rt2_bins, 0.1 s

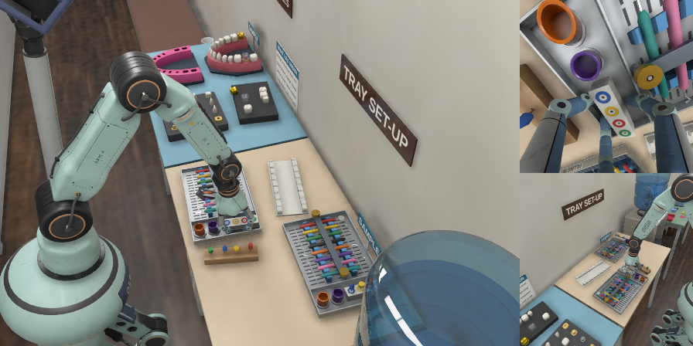R 383 106 24, 7 3 -100, 81 58 7, 45, tips 0 -22 149, 24 29 148, -27 14 149. Base. Camera 319 -925 1168, 10 73 -67, 99 -15 -2

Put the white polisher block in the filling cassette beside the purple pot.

0 131 129 130 127 132 125 174 128 128 128 128 128 128 128 128 128 128 128 128
